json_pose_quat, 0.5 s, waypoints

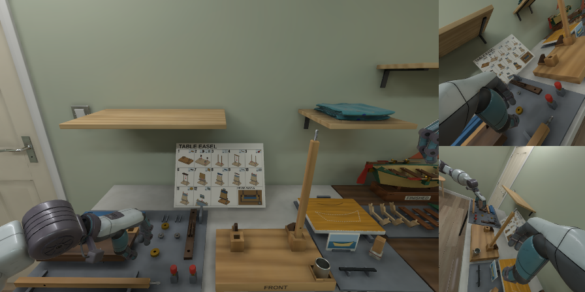R 644 -509 1207, 12 17 -98, 56 80 21, 54, tips 21 21 153, 34 95 155, 9 96 155. L 694 235 913, 20 -10 -98, -89 41 -22, 26, tips 21 -35 153, 30 -81 154, 6 -81 155. Base. Head 0 20. Camera 242 0 1389, 94 0 -34, 0 -100 0
{"right": {"position": [0.644, -0.509, 1.207], "rotation": [0.030, 0.297, 0.949, 0.102], "gripper": 0.054, "thumb": [0.021, 0.021, 0.153], "index": [0.034, 0.095, 0.155], "middle": [0.009, 0.096, 0.155]}, "left": {"position": [0.694, 0.235, 0.913], "rotation": [0.056, -0.536, 0.837, -0.096], "gripper": 0.026, "thumb": [0.021, -0.035, 0.153], "index": [0.030, -0.081, 0.154], "middle": [0.006, -0.081, 0.155]}, "base": [0.000, 0.000, 0.000], "head": [0.001, 0.350]}

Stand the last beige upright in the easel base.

{"right": {"position": [0.644, -0.510, 1.207], "rotation": [0.030, 0.297, 0.949, 0.101]}, "left": {"position": [0.643, 0.393, 0.877], "rotation": [0.059, -0.700, 0.710, -0.057]}, "head": [-0.002, 0.351]}
